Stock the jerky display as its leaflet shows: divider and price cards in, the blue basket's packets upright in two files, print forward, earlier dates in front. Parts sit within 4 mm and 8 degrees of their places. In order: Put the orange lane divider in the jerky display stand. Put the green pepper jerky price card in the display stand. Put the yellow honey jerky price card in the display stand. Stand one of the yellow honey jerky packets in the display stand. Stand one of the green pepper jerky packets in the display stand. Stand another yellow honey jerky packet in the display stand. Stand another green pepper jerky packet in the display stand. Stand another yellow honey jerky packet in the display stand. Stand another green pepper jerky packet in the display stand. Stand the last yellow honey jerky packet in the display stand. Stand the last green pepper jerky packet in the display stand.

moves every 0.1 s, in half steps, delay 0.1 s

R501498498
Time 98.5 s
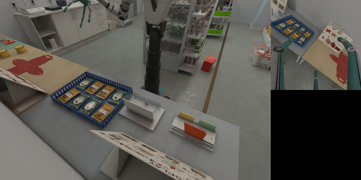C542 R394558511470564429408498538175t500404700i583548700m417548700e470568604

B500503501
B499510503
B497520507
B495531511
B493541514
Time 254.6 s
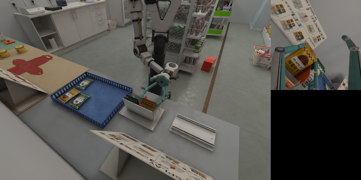C542 R516615362446500416427451547128t500449699i595555695m456525701e509615499

Rt500496500m497502500
Rt500498500
Rm499500499
Rm499500499
hold
Rm499501499
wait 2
R510488515
R519476530
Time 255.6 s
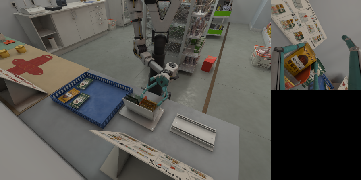C542 R516615362446500416427451547134t500444699i595555695m452528699e509615499

R530460551
R527452560503500499500
R483456567510498495500
R432468567521498489500e476512579
R381480566528498484500e457510586
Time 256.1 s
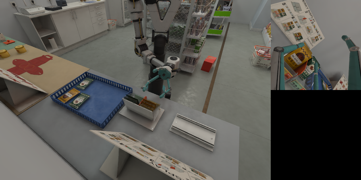C542 R520608371446503416426451546134t500444699i595555695m452528699e511617507

R357488563532496482500e450506580
R346494559534496483500e445502568
R343496555534496483500e441500548
R343500543535498481500e432498520
R344506527536498479500e421496495
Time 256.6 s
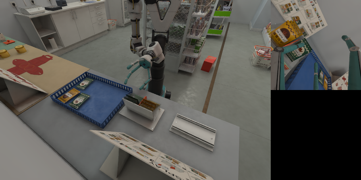C542 R490607385451529418418452532134t500444699i595555695m452528699e500618524

R343516509537496480500e408492466
R344522492537496480500e399486446
R344528481537496480500e393478433
R342530475538496479500e389468424
R340532471538496479500e389460421
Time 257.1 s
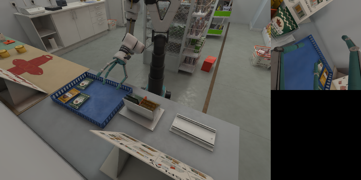C542 R456613387459556428411457517134t500444699i595555695m452528699e480616518

R340532471538496479500e391450418
R340532471538496479500e394442416
R340530471538496479500e398432413
R346530473536496479500
R357528475533496480500
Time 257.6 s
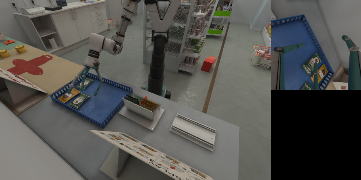C542 R421623381472580446405469503134t500444699i595555695m452528699e457606500

R384524479528496484500
R413516485521498489500
R453508493
R479500499505500499500
hold
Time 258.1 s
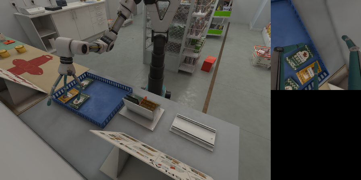C542 R398629378483591463402480496134t500444699i595555695m452528699e445592485

R502496501500500500500
hold
R503500499500500500500
R500512493509500496500
R498528485520502491500
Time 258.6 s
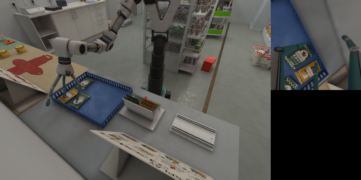C542 R397629378483592463402480495134t500444699i595555695m452528699e444591484

R493542477530502485500
R493546477533502485500
R493540484525502489500
R498536492516502493500
R501534498
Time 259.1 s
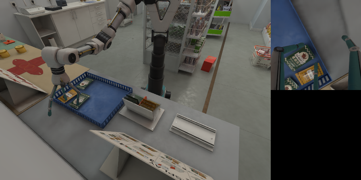C542 R396639374492598482401491494134t500444699i595555695m452528699e445581469

R502534501503500499500
R503534502
R502532501
R503522502
hold
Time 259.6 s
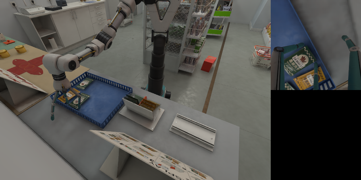C542 R396647374493599485401492494134t500444699i595555695m452528699e446580466

hold
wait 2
Rt500507500m510494500
hold
Rm510494500
Rt500504500m509493500
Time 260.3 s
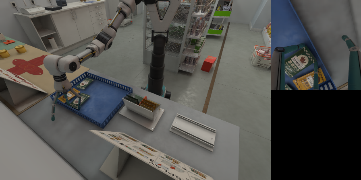C542 R396648374493599484401492494128t500448700i595555695m458525700e446581466

Rt500507500m510491499
Rt500509500m509489499
Rt500512500m508487499
Rt500513499m507485499
hold
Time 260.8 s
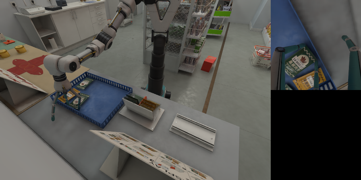C542 R396648374493599484401492494126t500449700i595555695m461525700e446581466

hold
R505482508490502505500
R508468514477502512500
R510452522464504518500e494572606
R512444526457506521500e499574618
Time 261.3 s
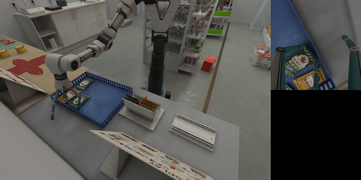C542 R396646375490597480401489495126t500450700i595555695m458525701e446584471

R515440530452508525500
R521440536450508526500
R524436545443508529500
R527434556438508533500
R532438563434508535500
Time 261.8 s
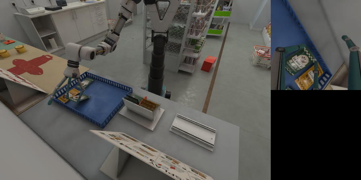C542 R398633379472581449404472507126t500450700i595555695m458525701e449601498

R537440567436508534500
R550430565442508531500
R563416559451506527500
R582402547461506523500
R598398535468504518500e611522536
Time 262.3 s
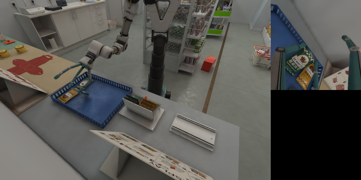C542 R405616391454544423413459528126t500450700i595555695m458525701e471613527

R619410520477504512500e613518514
R635426509483502509500e617514500
R650442499490502505500e626512489
R655450495492502505500e632504486
R658454493493502503500e635496488
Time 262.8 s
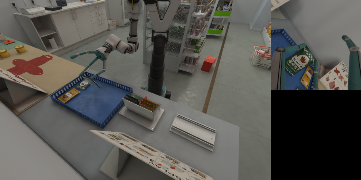C542 R430597395449526418418457537126t500450700i595555695m458524701e496618530

R657458491493500503500e628488493
R656462482493500503500e593488497
R652470472493500503500e540494496
R647482453492500505500e497502482
R641492440492500505500e473508463
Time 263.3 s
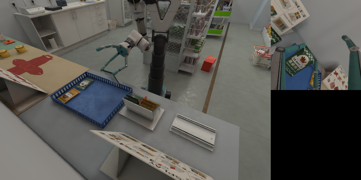C542 R463588392448521418419456540126t500450700i595555695m458524701e520616528

R631502429492500505500e467508443
R620506428493500503500e473504432
R598508438e489500437
R574506451497498501500e491498448
R544502473497498501500e492500470
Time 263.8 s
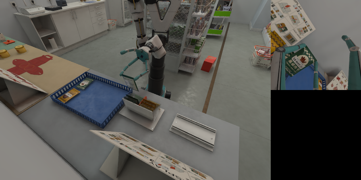C542 R490588378446516417421456543126t500450700i595555695m458524701e516617516

hold
hold
hold
R504520500496500507500
R506546501489500514500
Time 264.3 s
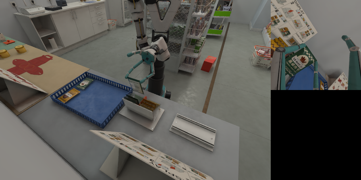C542 R495589374447515417421456543126t500450700i595555695m458524701e515617513

R508582502488500516500
R504600505487498513500
R502606501490498508500
R497596498491498507500
R498562496493500503500
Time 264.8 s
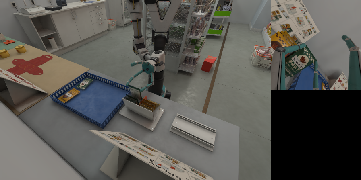C542 R496604374446504416425453546126t500450700i595555695m458524701e506618518

R498530499496500502500
R502506501
hold
hold
R504504505t500501500m502499500
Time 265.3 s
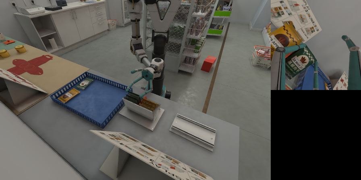C542 R495612374446500416426453548126t500450700i595555695m458524701e502618517

R504510505
R505512508
R504510505t500501500
R504506505m502497500
hold
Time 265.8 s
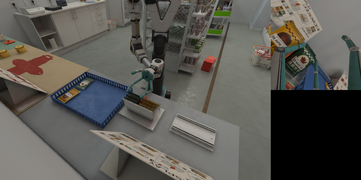C542 R496614375446500416426453548128t500449700i595555695m457526701e501618518

hold
hold
Rt500496500m497502500
hold
Rt500496500
hold
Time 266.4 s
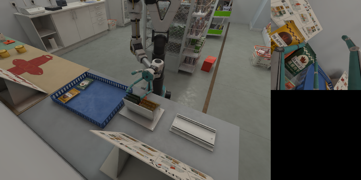C542 R496615375446500416426453548132t500445700i595555695m455527701e501618518

Rm499500499
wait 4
R511488513
R520476528
R531462546
R527454556501500498500
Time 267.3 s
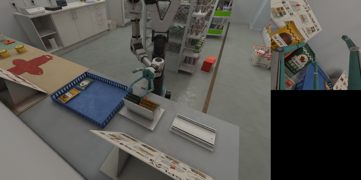C542 R497613377446501416426453548133t500444700i595555695m454527700e502618520

R490458559509498496500e500496558
R440468557519498495500e484496565
R390480551527496493500e464494564
R362490543534494490500e450494552
R348498532537494489500e430492530
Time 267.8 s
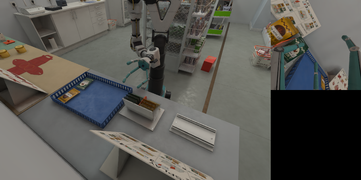C542 R488607389448513416423451540133t500444700i595555695m454527700e501618532

R346506524539494489500e407492507
R346512512542494488500e386488483
R347518502543494486500e371482467
R347524494543492486500e361472456
R346528492543492486500e358460452
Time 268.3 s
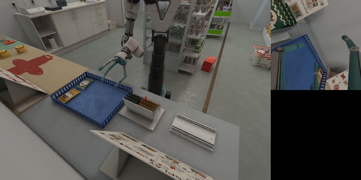C542 R454611393455541421417449521133t500444700i595555695m454527700e481615534

R347528490543492486500e359450448
R347528490546494486500e365440445
R346528489546494486500e372432442
R346526489546494486500e383426439
R344528488543492486500e393424433
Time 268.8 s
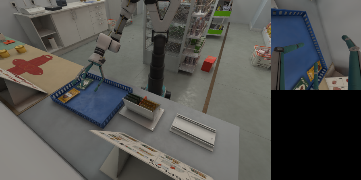C542 R421620391464569437412453500133t500444700i595555695m454527700e451605523

R347526487543492486500e407422426
R351526488540494487500
R365522489538494488500
R390518492530496490500
R419512496523496493500
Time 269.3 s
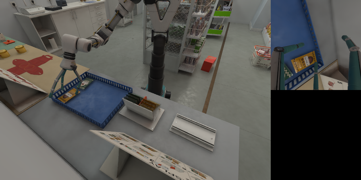C542 R389628389474588459408465483133t500444700i595555695m454527700e433589506

R454506498514498497500
hold
hold
hold
hold
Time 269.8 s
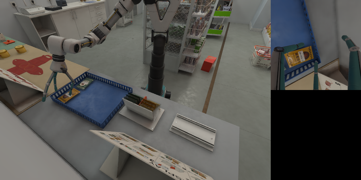C542 R381630389477591466407469479133t500444700i595555695m454527700e429583498

R503498502500500500500
Rt500512500m489506500
hold
R502496501t500511499m489506499
Rt500509500m491505499
Rt500508500m493504499
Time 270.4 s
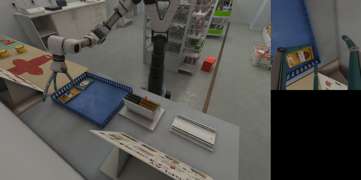C542 R381630389477591466407469479134t500457699i595555695m442534699e429583498

Rt500507501m495503500
Rt500507500m496502500
Rt500508500
Rt500508500m497502501
Rt500507500m497502501
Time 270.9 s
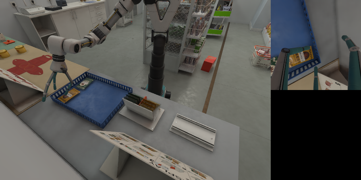C542 R381630389477591466407469479131t500470700i595555695m434538699e429583498

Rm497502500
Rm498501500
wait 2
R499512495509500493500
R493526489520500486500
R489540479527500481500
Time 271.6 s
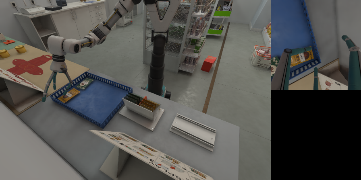C542 R381630389478592467407470478131t500475700i595555695m430541700e429583497

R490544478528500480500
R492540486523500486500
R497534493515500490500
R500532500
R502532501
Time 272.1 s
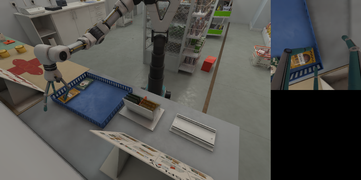C542 R379640386490598485404486474130t500475700i595555695m430540700e432575478

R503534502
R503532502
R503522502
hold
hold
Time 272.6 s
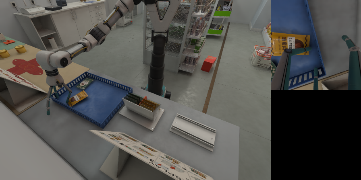C542 R379648386491599486404487474130t500475700i595555695m430540700e434576476

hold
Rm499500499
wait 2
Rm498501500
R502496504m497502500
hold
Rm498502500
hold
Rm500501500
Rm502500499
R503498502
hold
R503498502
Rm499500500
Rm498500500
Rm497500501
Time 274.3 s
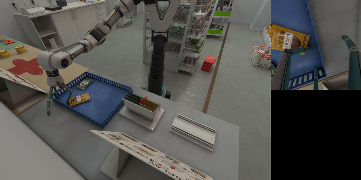C542 R379648386490598486404487474131t500475700i595555695m430540699e434576476

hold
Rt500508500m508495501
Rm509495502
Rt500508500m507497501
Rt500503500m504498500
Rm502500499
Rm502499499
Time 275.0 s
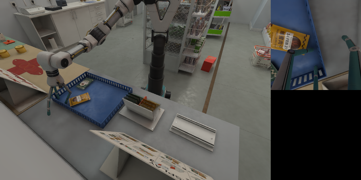C542 R379648386490598486404487474117t500485700i595555695m439535701e434576476

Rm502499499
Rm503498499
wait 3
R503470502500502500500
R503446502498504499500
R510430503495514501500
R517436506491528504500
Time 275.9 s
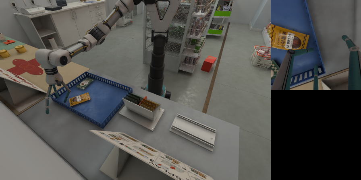C542 R379643386490598485404487476115t500485700i595555695m442533699e433576477

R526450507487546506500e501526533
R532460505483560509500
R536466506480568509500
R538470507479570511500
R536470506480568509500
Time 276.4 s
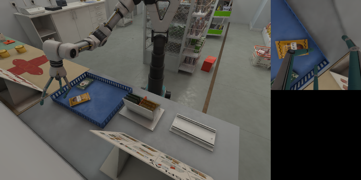C542 R384634387478596480403481515115t500485700i595555695m442533699e434582484

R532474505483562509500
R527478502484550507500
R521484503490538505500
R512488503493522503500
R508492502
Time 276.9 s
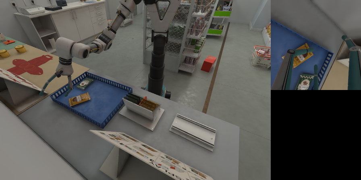C542 R388629388465592480418480553115t500485700i595555695m442533699e442590485

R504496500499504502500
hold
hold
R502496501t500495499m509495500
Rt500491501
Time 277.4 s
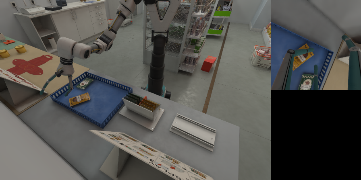C542 R389629388464591481420480556115t500485700i595555695m442533699e443590484

Rt500490502
Rt500489502
Rt500491501m501499500
Rt500492500
Rt500492500
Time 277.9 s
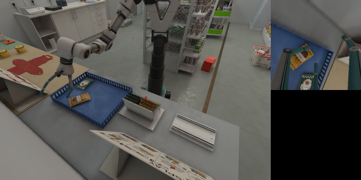C542 R389629388464591481419480556119t500469701i595555695m451528699e443590484

Rt500493500
Rt500492500
Rt500493499
Rt500493499
Rt500493499
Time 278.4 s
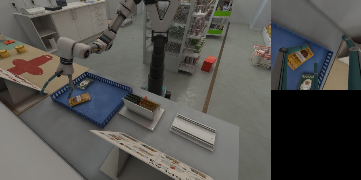C542 R389629388464591481419480556127t500457701i595555695m451528699e443590484

Rt500492499
R502500501501500498500t500491499
R495512497506498490500
R486528492511498481500
R478540489515500472500
